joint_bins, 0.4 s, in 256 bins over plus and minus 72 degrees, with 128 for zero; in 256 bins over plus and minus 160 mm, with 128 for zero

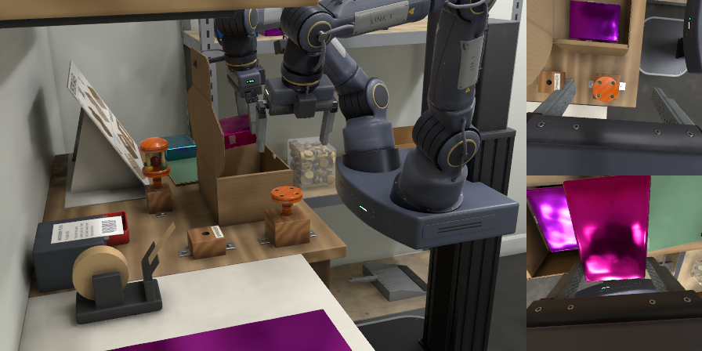R joints -27 48 26 60 -32 102 51, 455 42 172, -11 -14 -98, 2 -99 14, 91. L joints 5 11 -5 83 1 85 -100, 435 288 189, 0 -34 -94, -100 0 0, 110. Torso joints 463. Base. Camera 747 1219 479, -25 -91 -34, -96 27 -3

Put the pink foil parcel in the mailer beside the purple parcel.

134 132 128 143 125 110 133 163 128 128 128 128 128 128 128 255 128 128 128 128
